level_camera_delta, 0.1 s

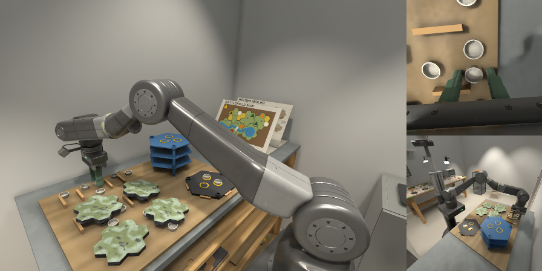R -393 427 654, 0 100 0, -75 0 66, 40. Base. Camera 458, 2 32 95, 100 -5 0

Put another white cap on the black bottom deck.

R500500500500500500485 B500500500
